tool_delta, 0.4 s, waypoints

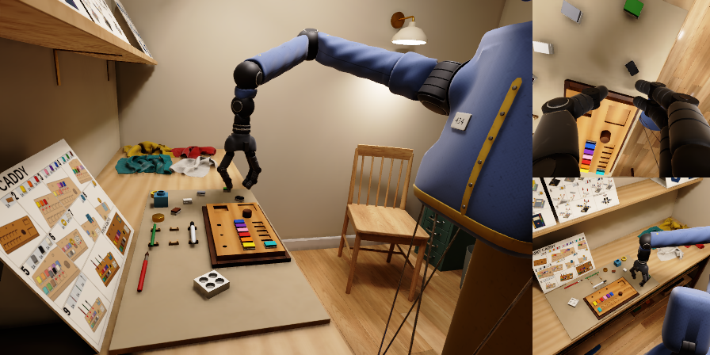R -70 343 1022, 0 100 -1, 88 0 47, 43, tips 0 -34 177, 15 32 178, -15 32 178. Base. Camera 1237, 2 30 96, 100 -8 0

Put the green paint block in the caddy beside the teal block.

R637512514499501505501t500499500i500500500m500500500 B500500500
